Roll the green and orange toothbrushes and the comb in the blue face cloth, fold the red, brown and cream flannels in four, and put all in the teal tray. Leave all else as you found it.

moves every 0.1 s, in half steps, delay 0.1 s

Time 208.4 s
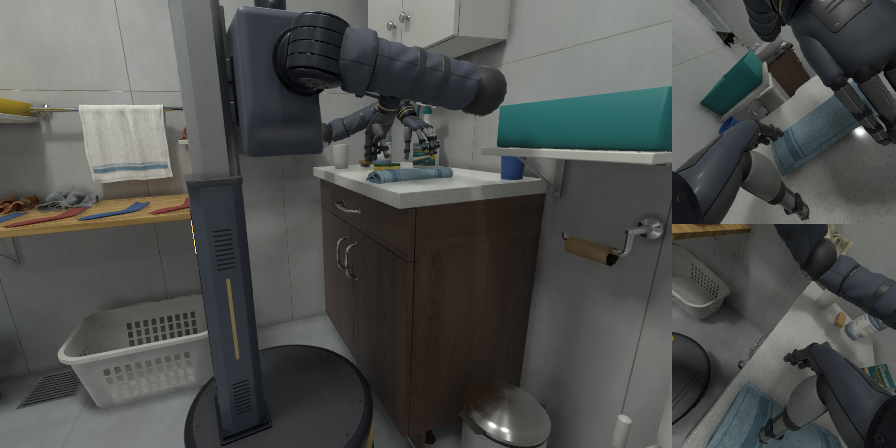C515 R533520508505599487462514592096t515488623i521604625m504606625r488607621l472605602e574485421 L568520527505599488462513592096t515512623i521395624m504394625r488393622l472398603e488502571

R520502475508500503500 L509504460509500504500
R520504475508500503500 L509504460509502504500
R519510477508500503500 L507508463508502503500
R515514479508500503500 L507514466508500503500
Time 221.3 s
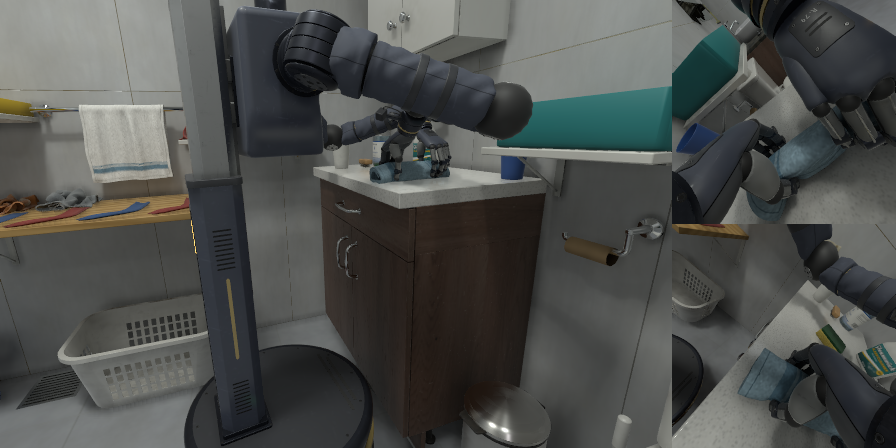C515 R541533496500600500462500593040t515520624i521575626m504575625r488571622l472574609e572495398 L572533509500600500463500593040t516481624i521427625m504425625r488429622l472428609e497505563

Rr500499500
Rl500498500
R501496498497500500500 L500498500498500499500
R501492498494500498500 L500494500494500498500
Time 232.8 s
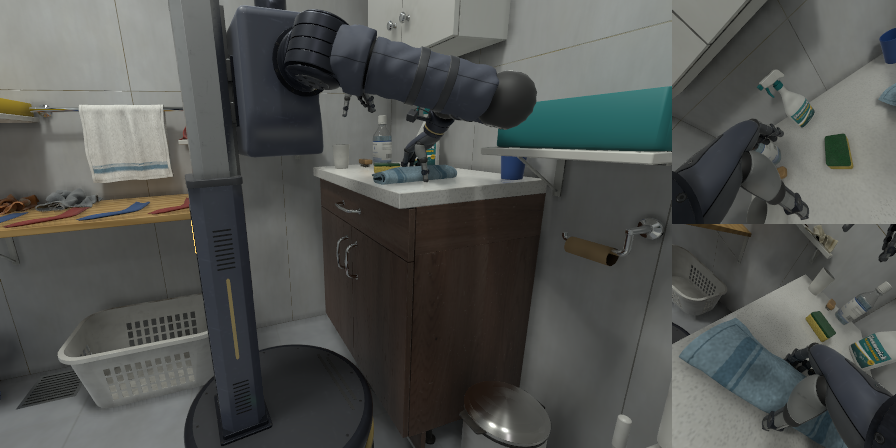C515 R559534498500600500456500590083t515501626i521595626m504602625r488597621l472597606e573491398 L522482568513599505409514460096t515512623i521394624m504393625r488393621l472399604e429473588

R500502500t500502500
Rt500502500i500499500m500498500r500498500l500499501
R500500500
hold
Rt500502500i500499500m500498500r500499500
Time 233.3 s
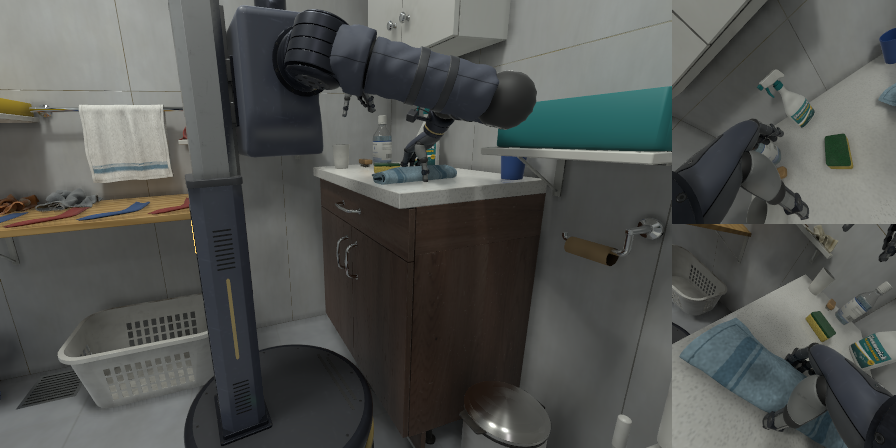C515 R559534498500600500456500590081t515502626i521594626m504601625r488595621l473595607e573491399 L522482568513599505409514460096t515512623i521394624m504393625r488393621l472399604e429473588

Rt500502500l500501500
Ri500499500r499499500
Rt500502500i500499500m500499500r499498500
Rt500502500m500499500l500499500
Rt500503500i500499500m500498500
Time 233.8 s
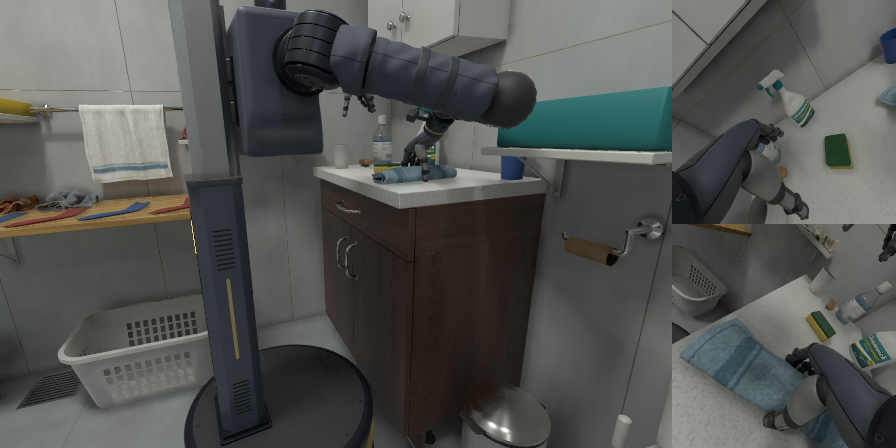C515 R559534498500600500456500590078t515503625i521593626m504599625r487593621l473595607e573491399 L522482568513599505409514460096t515512623i521394624m504393625r488393621l472399604e429473588

Ri500499500
Ri500498500r500499500
Rt500502500m500499500l500499501
Rt500503500m500499500r500498500
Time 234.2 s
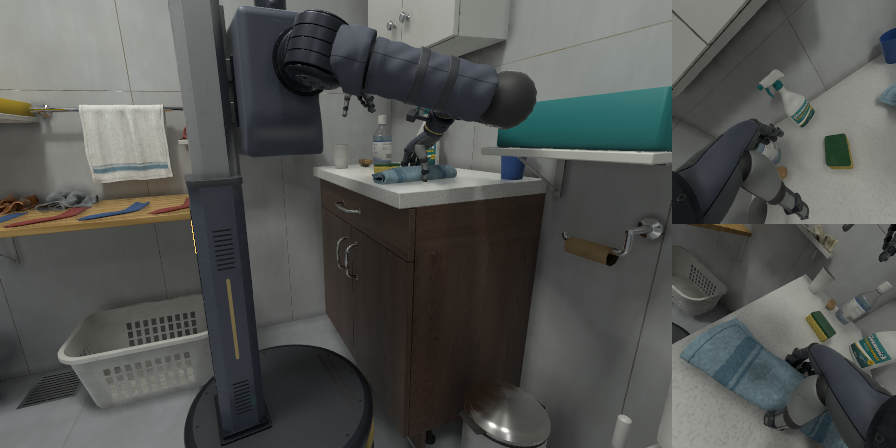C515 R559534498500600500456500590075t515505625i521591626m504597625r487592621l473594607e573491399 L522482568513599505409514460096t515512623i521394624m504393625r488393621l472399604e429473588

hold
Ri500499500m500498500l500498501
Ri500498500
Rt500503500r500499500
hold
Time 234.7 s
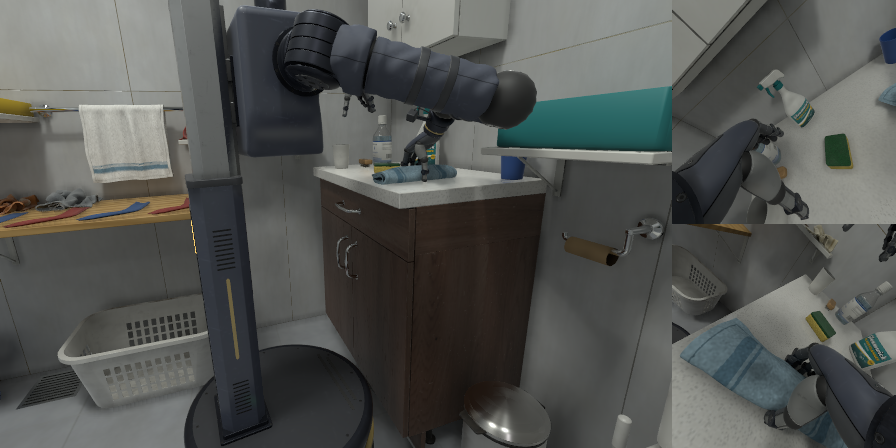C515 R559534498500600500456500590071t515506625i520589626m504595625r487591621l473592608e573491399 L522482568513599505409514460096t515512623i521394624m504393625r488393621l472399604e429473588

R500500500t500503500i500499500m500499500r500498500l500499500
Rt500504500i500498500m500498500
R500498500t500504500
Rt500504499i500498499m500498500r500498501l500499500
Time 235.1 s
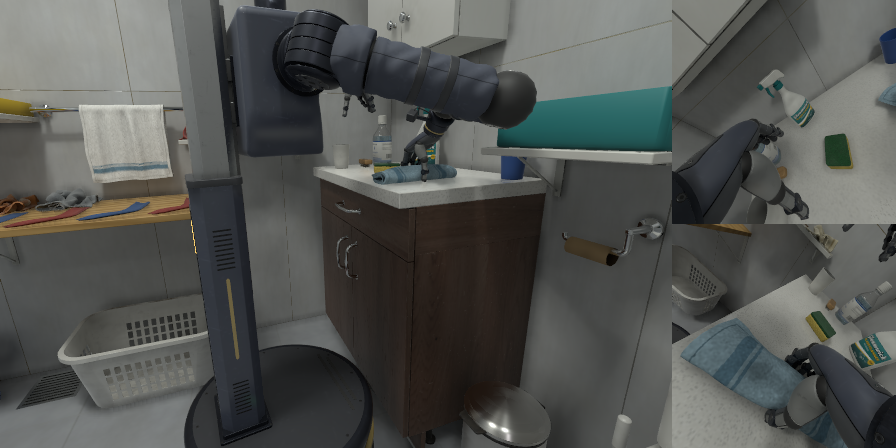C515 R559534498500600500456500590068t515508625i520588626m504594625r487589621l473590609e573491399 L522482568513599505409514460096t515512623i521394624m504393625r488393621l472399604e429473588

Rt500504499i500497499m500498500l500498501
Rt500504499i500496499m500496500r500496500l500497501
Rt500506500i500495500m500494500r500494500l500494500
Rt500506500i500495500m500494500r500494500l500494500
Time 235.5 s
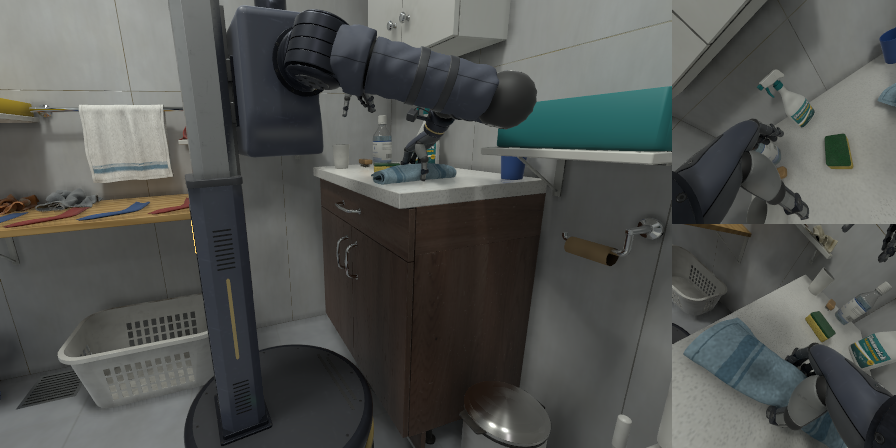C515 R559534498500600500456500590059t515513624i520584625m504590625r487586622l473588609e573491399 L522482568513599505409514460096t515512623i521394624m504393625r488393621l472399604e429473588

Rt500506500i500495500m500495500r500495500l499495500
Rt500506499i500495500m500495500r500495500l499496500
Rt500506499i500495500m500495500r500495500l500496500
Rt500505499i500495500m500495500r500495500l500496500
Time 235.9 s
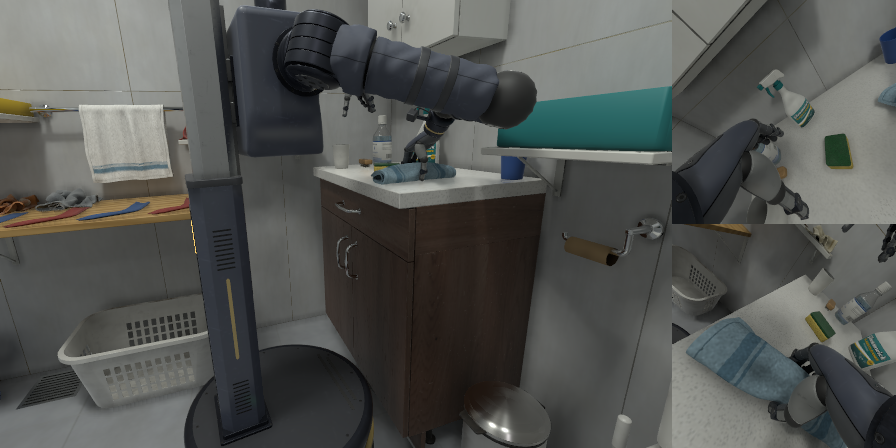C515 R559534498500600500456500590046t515520624i520578625m504584625r487579622l472580609e573491399 L522482568513599505409514460096t515512623i521394624m504393625r488393621l472399604e429473588

Rt500505500i500495500m500496500r500495500l500496500
Rt500505500i500495500m500496500r500496500l500496500
Rt500505499i500495499m500496499r500496500l500496500
Rt500506499i500495499m500496499r500496500l500496500
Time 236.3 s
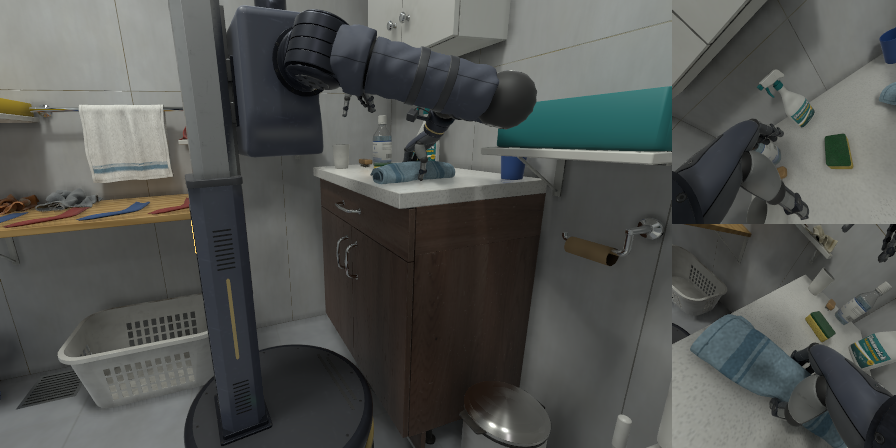C515 R559534498500600500456500590037t515524624i520573625m504578625r487574622l473576609e573491399 L522482568513599505409514460096t515512623i521394624m504393625r488393621l472399604e429473588

Rl500496500
hold
Ri501496500m500499501r500498500
Rt500505499m500499500l500498500
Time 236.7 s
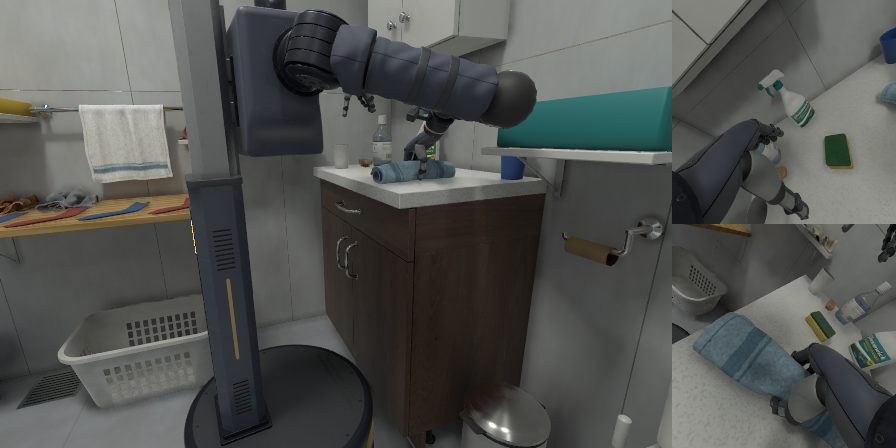C515 R559534498500600500456500590033t515525624i520571625m505575624r487571622l473572609e573491399 L522482568513599505409514460096t515512623i521394624m504393625r488393621l472399604e429473588

Rm500498500r500498500
Rt500506499i500496499r500498500l500498500
hold
Ri500496499r500498500
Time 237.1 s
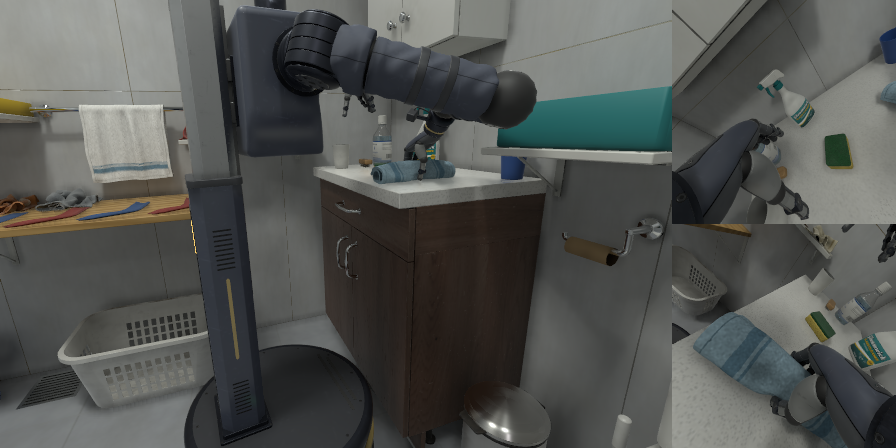C515 R559534498500600500456500590031t515526624i521570625m505573625r487569622l473571609e573491399 L522482568513599505409514460096t515512623i521394624m504393625r488393621l472399604e429473588

Rt500506499m500499500l500498500
Ri500496500
hold
Rr500498499
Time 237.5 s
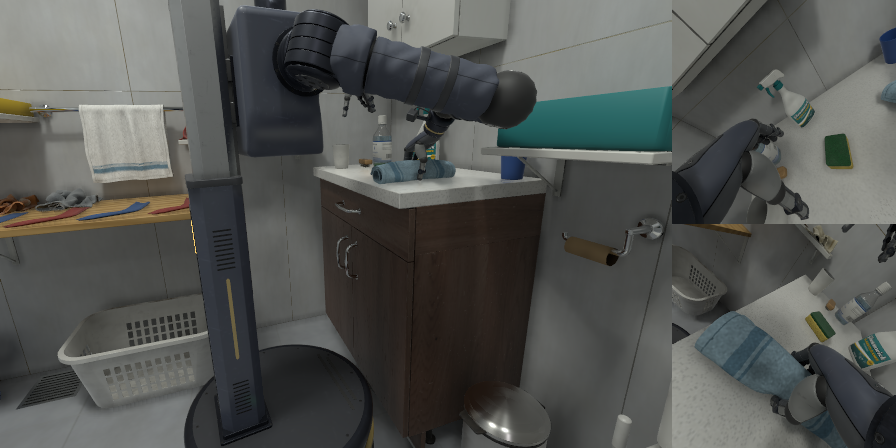C515 R559534498500600500456500590030t515526624i521570625m505572625r487569622l473570609e573491399 L522482568513599505409514460096t515512623i521394624m504393625r488393621l472399604e429473588

Rt500506499m500499500
Ri500496499
Rt500507499r500498500l500498500
Ri500495499
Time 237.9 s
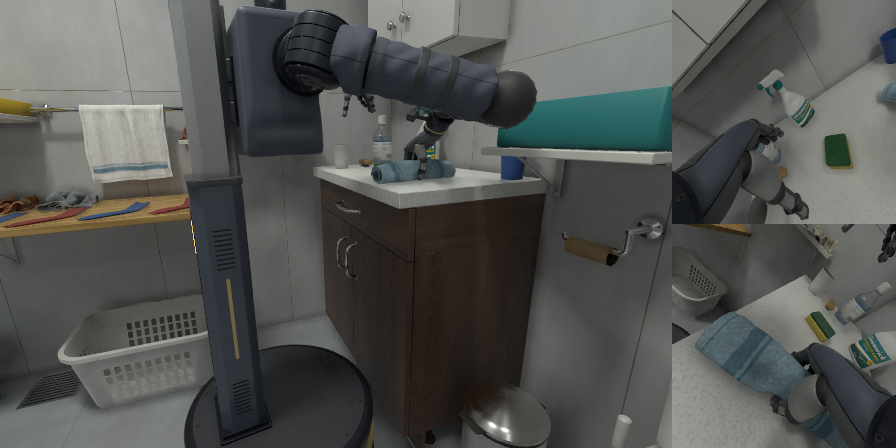C515 R559534498500600500456500590029t515526624i521569625m505572625r487568622l473569609e573491399 L522482568513599505409514460096t515512623i521394624m504393625r488393621l472399604e429473588

R498498499
R498496499m499499500
R501492498r500498500
R501488498m500499500
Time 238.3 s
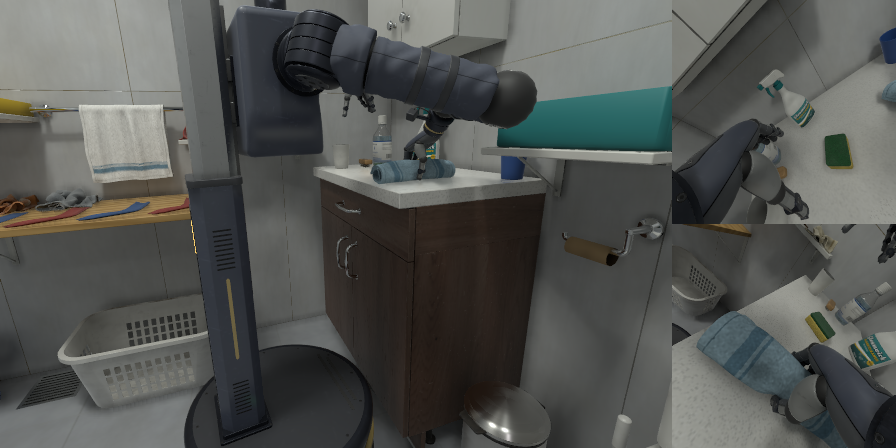C515 R559534498500600500456500590028t516527624i521569625m504571625r487567622l473568609e574490398 L522482568513599505409514460096t515512623i521394624m504393625r488393621l472399604e429473588

R500484500r500498500
R500482503t500507498m500499500l500498500
R500482503i500497500r500499500
R500484500t500505499m500499500r500499500
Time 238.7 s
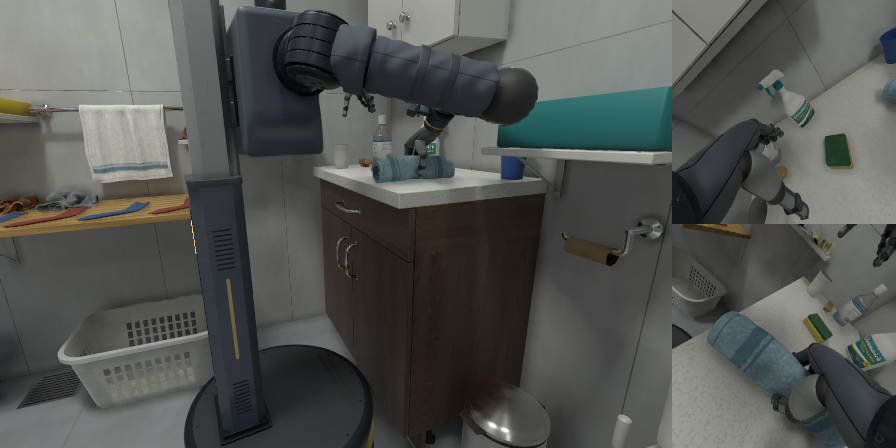C515 R559530498500600500456500590020t516532623i521565625m504570624r487565622l473567609e574489399 L522482568513599505409514460096t515512623i521394624m504393625r488393621l472399604e429473588

R500488500499500502500
R501492498i500498499m500499500r500498500l500499500
R500496500t500501500m500499500l500498500
R500498500t500499500i500499500
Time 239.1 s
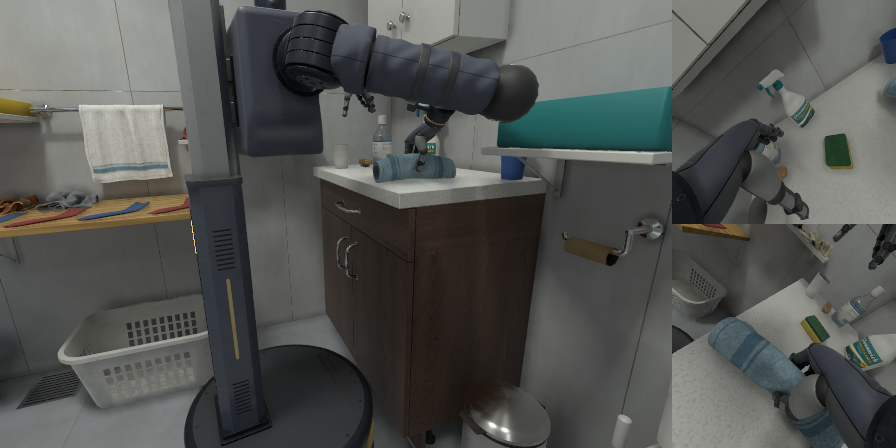C515 R560528498500600500456500590018t516534623i521564624m504569624r487564622l473566609e574488399 L522482568513599505409514460096t515512623i521394624m504393625r488393621l472399604e429473588

Rt500498501i500501501
Rt500497501
Rm500500501r500499500
Rl500499500
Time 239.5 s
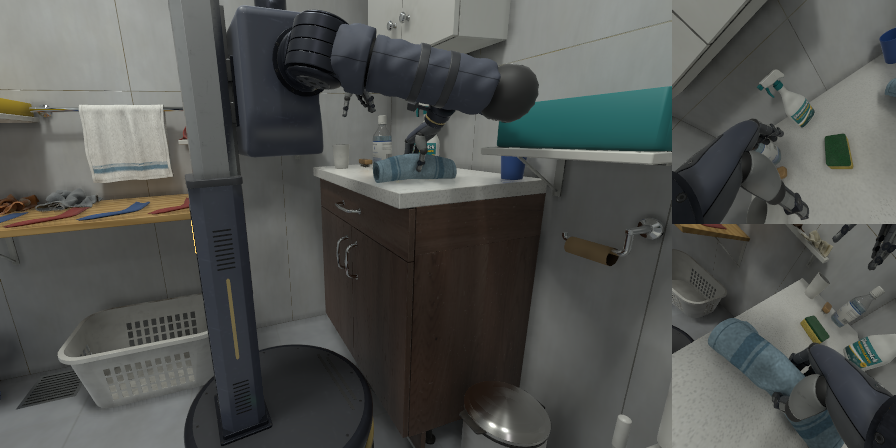C515 R559528498500600500456500590021t516531624i521565625m504569624r487563622l473565609e574488399 L522482568513599505409514460096t515512623i521394624m504393625r488393621l472399604e429473588

Rr500499500
Rr500499500
Rl500499500
Rt499499500
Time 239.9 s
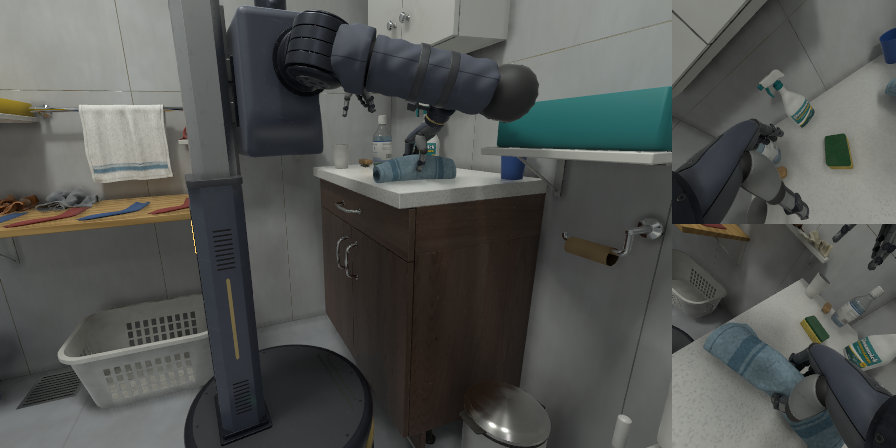C515 R559528498500600500456500590022t516530624i521565625m504569625r487562622l473564609e574488399 L522482568513599505409514460096t515512623i521394624m504393625r488393621l472399604e429473588

hold
hold
hold
Rt500504500i500498500m500499500
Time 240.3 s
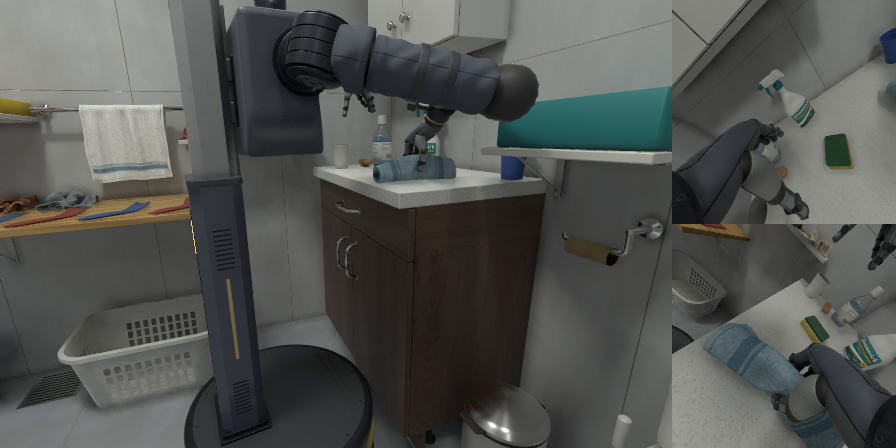C515 R559528498500600500456500590023t515529624i521565625m504569625r487562622l473563609e574488399 L522482568513599505409514460096t515512623i521394624m504393625r488393621l472399604e429473588

Rt501508498i500496499m500498499
Rt501513497i499493498m500496499
Rt501512496i499493498m500496499r500499500l500499500
hold
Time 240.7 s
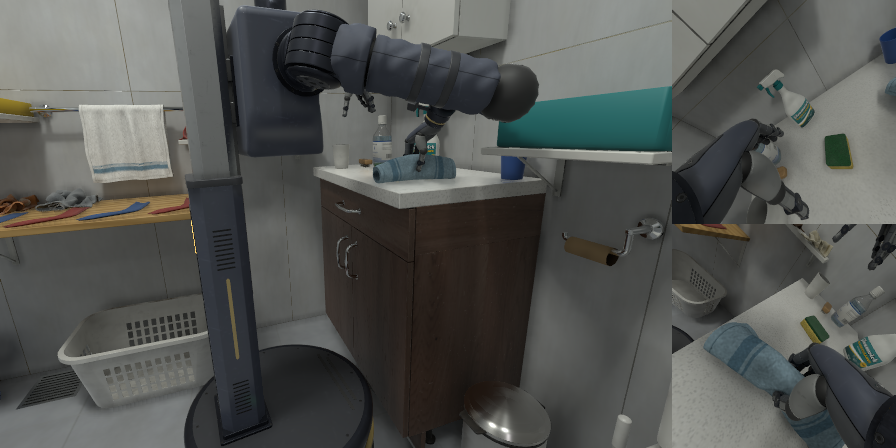C515 R560528498500600500456500590013t515535623i521562625m504566625r487562622l473563609e574488399 L522482568513599505409514460096t515512623i521394624m504393625r488393621l472399604e429473588

Rr500498500
Rt501508498m500499500l500499500
hold
Ri500494499l500499500
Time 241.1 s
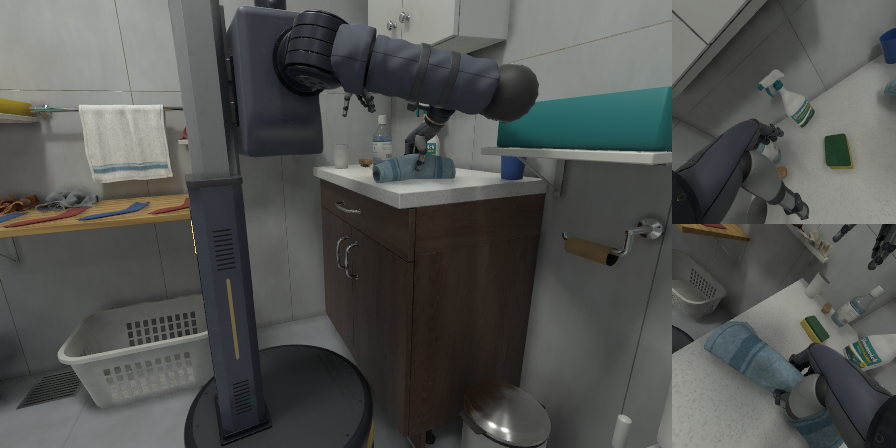C515 R560528498500600500456500590011t516537623i520562625m504564624r487561622l473563610e574488399 L522482568513599505409514460096t515512623i521394624m504393625r488393621l472399604e429473588

Rt501509497i500493498m500498499r500498499l500498500
hold
hold
Ri500493498
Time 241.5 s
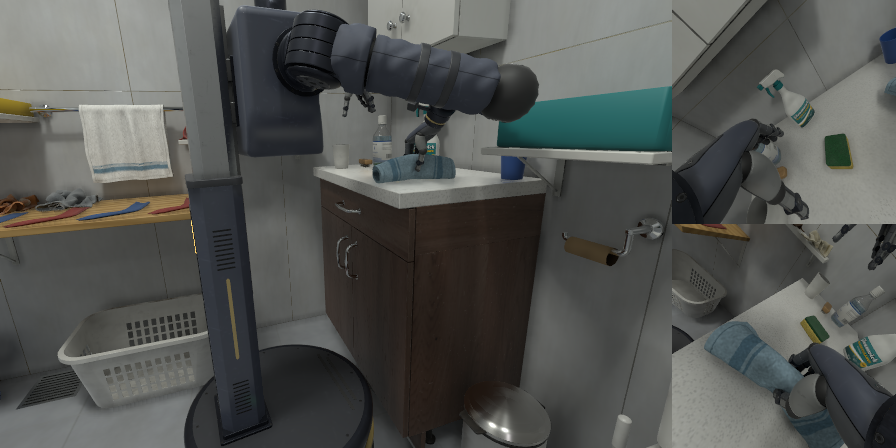C515 R560528498500600500456500590010t516537623i521561625m504563624r487560622l473561610e574488399 L522482568513599505409514460096t515512623i521394624m504393625r488393621l472399604e429473588

Rm500499500
hold
hold
R500498500
R500494500
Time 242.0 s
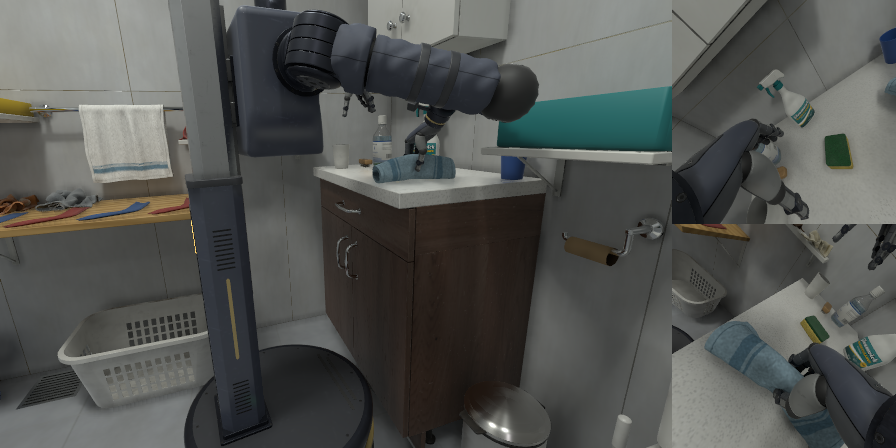C515 R560528498500600500456500590010t516537623i521561625m504563624r487560622l473561610e574488399 L522482568513599505409514460096t515512623i521394624m504393625r488393621l472399604e429473588

R500490500
R500486500501500498500
R500484500
R500484500
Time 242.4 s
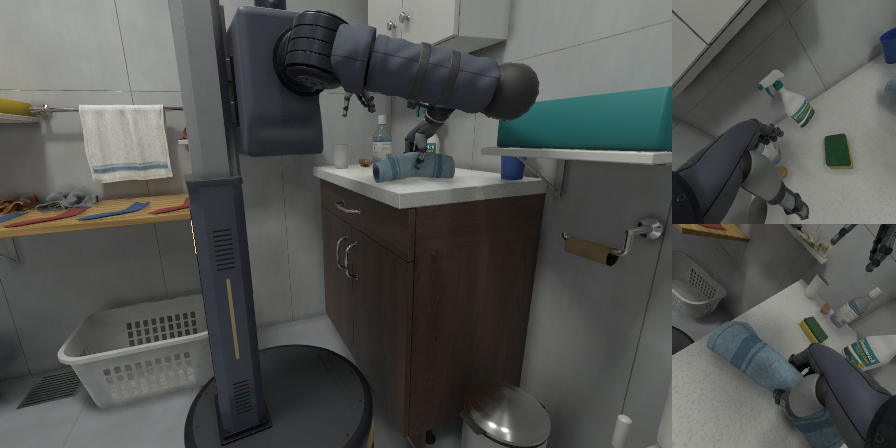C515 R560525498500600500456500590010t516537623i521561625m504563624r487560622l473561610e575487399 L522482568513599505409514460096t515512623i521394624m504393625r488393621l472399604e429473588

R498488499
R498492499
R500496500
hold
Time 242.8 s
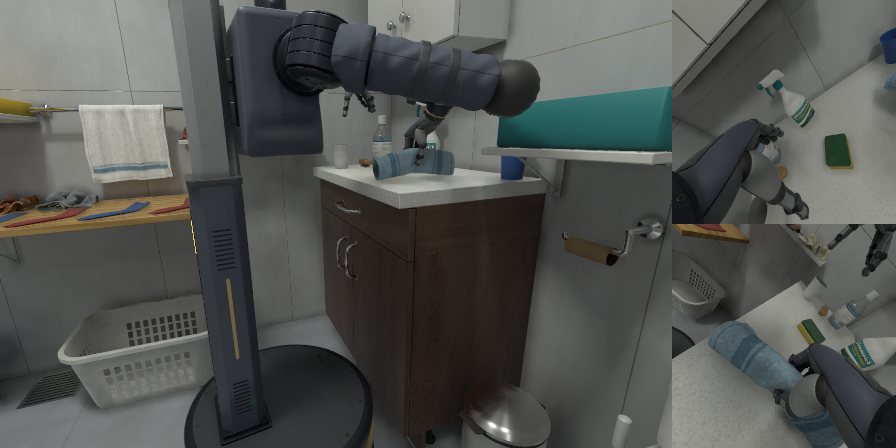C515 R559523498500600500456500590010t516537623i521561625m504563624r487560622l473561610e575486399 L522482568513599505409514460096t515512623i521394624m504393625r488393621l472399604e429473588

hold
R502498501500502500500
R503498502500506500500
R507496507500512500500
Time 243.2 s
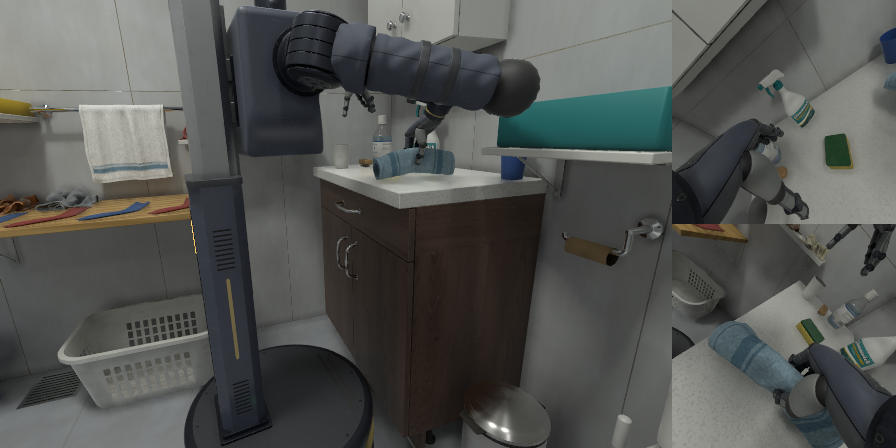C515 R560523499500600500459500591010t516537623i521561625m504563624r487560622l473561610e575486399 L522482568513599505409514460096t515512623i521394624m504393625r488393621l472399604e429473588

R509496509500518500500
R511494513500522500500
R512494514500524500500
R512494514500524500500
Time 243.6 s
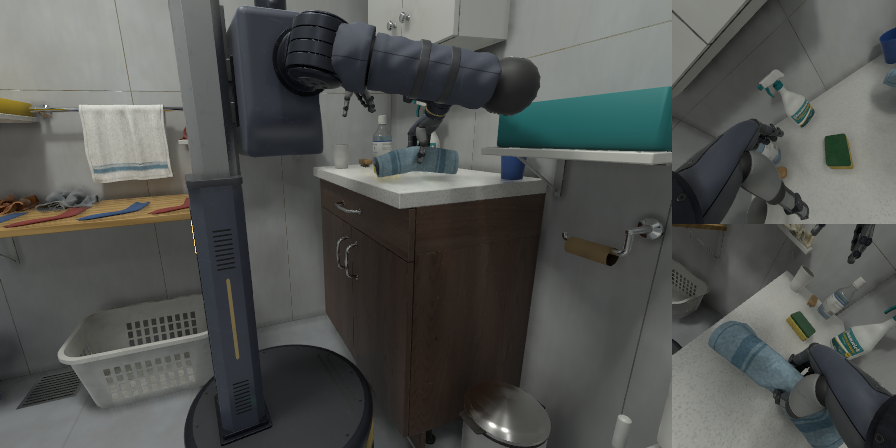C515 R562522501500600500473500596010t516537623i521561625m504563624r487560622l473561610e575485400 L522482568513599505409514460096t515512623i521394624m504393625r488393621l472399604e429473588

R511494513500524500500
R512494514501524498500
R512494514501524498500e503488507
R512494514500524500500
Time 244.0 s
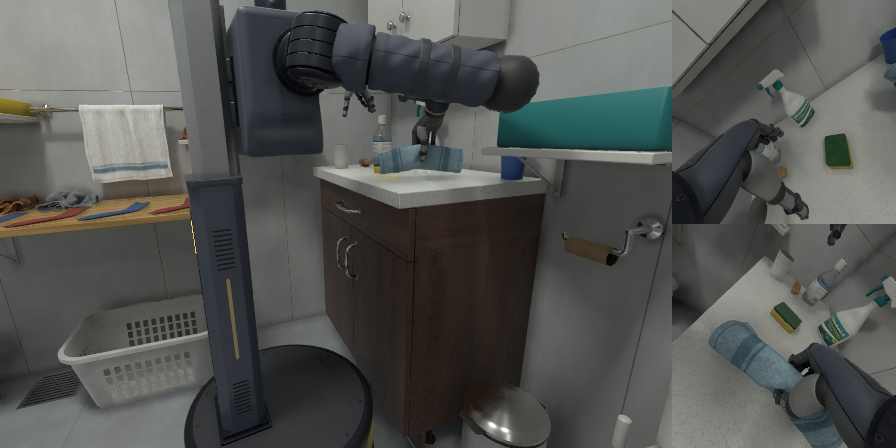C515 R565521504500600500492500600010t516537623i521561625m504563624r487560622l473561610e575483402 L522482568513599505409514460096t515512623i521394624m504393625r488393621l472399604e429473588

R513496517500524500500
R513498517500524500500
R514498515500524500500
R514498515500524500500
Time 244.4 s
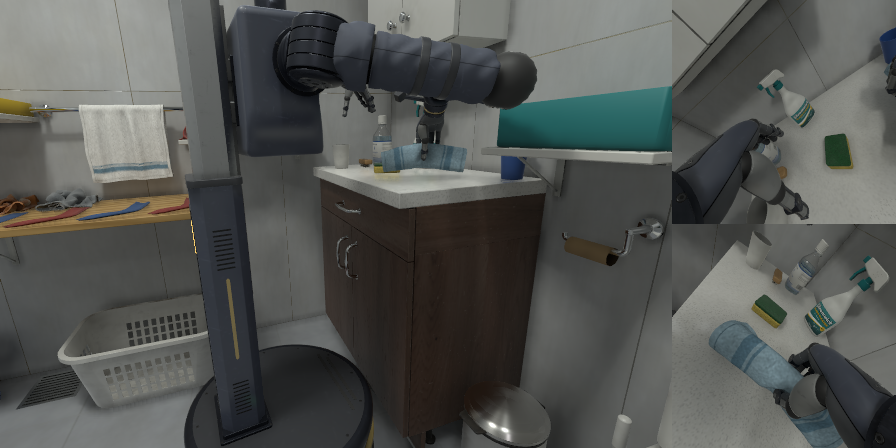C515 R568521508500600500512500599010t516537623i521561625m504563624r487560622l473561610e576482405 L522482568513599505409514460096t515512623i521394624m504393625r488393621l472399604e429473588

R514498515501526498500
R514498515501526498500
R513498517500524500500m500499500
R514498515500524500500
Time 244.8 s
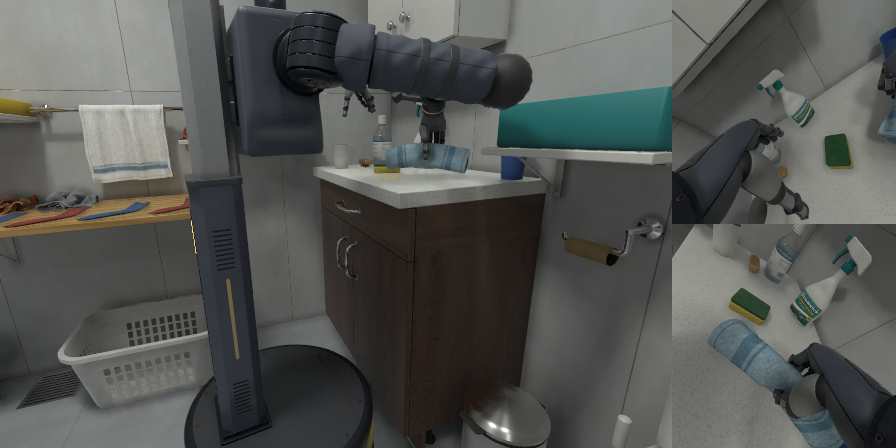C515 R571520511500600500529500596010t516537623i521561625m504563624r487560622l473561610e576482409 L522482568513599505409514460096t515512623i521394624m504393625r488393621l472399604e429473588

R514498515501524498500l500499500
R514498515500524500500
R514498515500524500500r501498500
R514498518500524500500e500490524
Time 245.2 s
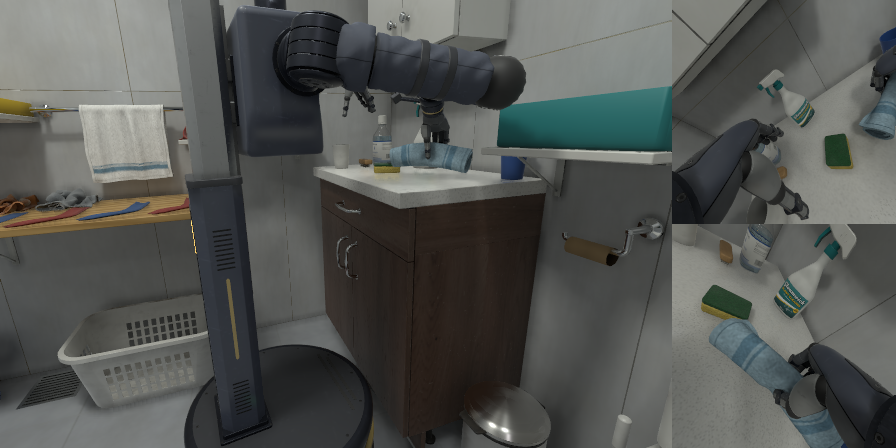C515 R575520515500600500548500588010t516537623i521561625m504562624r487559622l473561610e575482413 L522482568513599505409514460096t515512623i521394624m504393625r488393621l472399604e429473588

R517500517500526500500
R519500518500526500500r500499500
R523500519501524498500
R528500520501524498500
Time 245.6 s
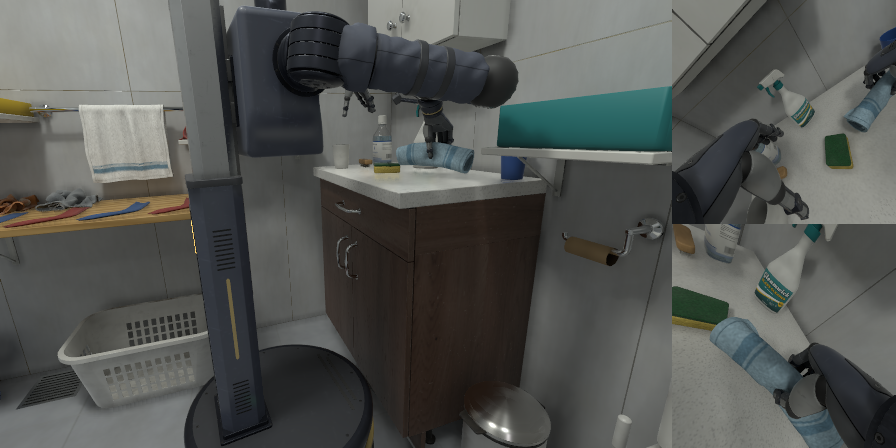C515 R579520519500600501562500578010t516537623i521561625m504562624r488559622l473561610e575481419 L522482568513599505409514460096t515512623i521394624m504393625r488393621l472399604e429473588

R531500522500524500500
R534498525500524500500
R534498525498524499500
R535500523498524499500
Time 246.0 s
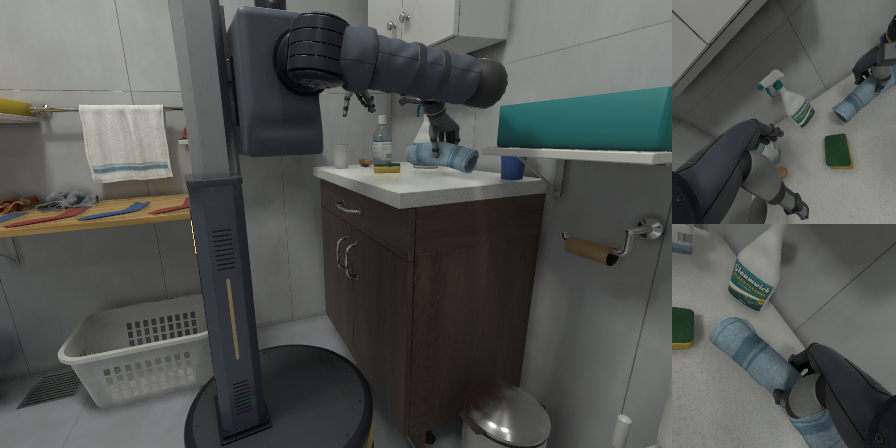C515 R586520524500600500576500565010t516537623i521561625m504562624r488559622l473561610e573480427 L522482568513599505409514460096t515512623i521394624m504393625r488393621l472399604e429473588

R538502522501522498500
R539504521501518498500
R542504520500514500500
R545504520500510500500
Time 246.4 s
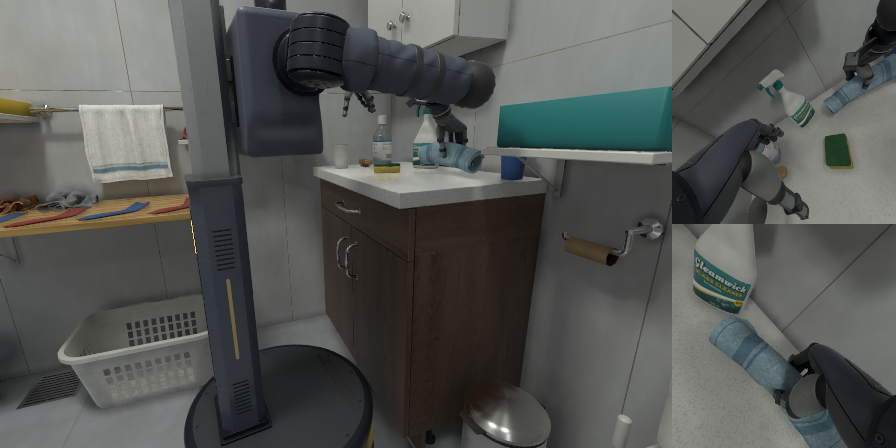C515 R596521530499600500585500553010t516537623i521561625m504562624r488559622l473561610e571480435 L522482568513599505409514460096t515512623i521394624m504393625r488393621l472399604e429473588

R546508518501506498500e491492526
R544514517501504498500
R541516515501504498500
R531522512
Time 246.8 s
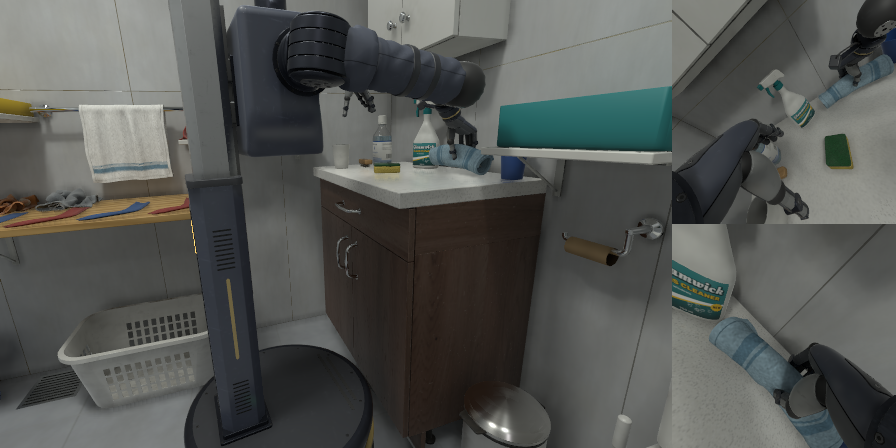C515 R605525533500600500586500550010t516537623i521561625m504562624r488559622l473561610e568479441 L522482568513599505409514460096t515512623i521394624m504393625r488393621l472399604e429473588

R521526508500502500500
R512522504
R506512502
R503504500
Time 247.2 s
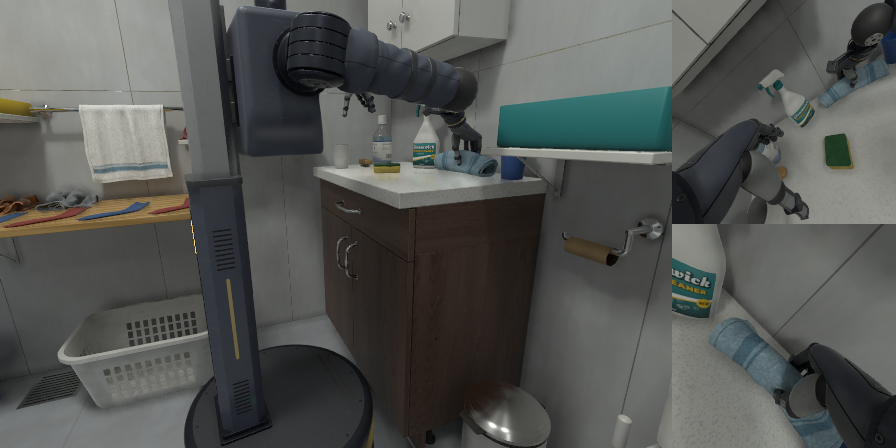C515 R608529534500600500587500550009t516537623i521561625m504562624r488559622l473561610e567481443 L522482568513599505409514460096t515512623i521394624m504393625r488393621l472399604e429473588

hold
hold
Rt501509497
hold
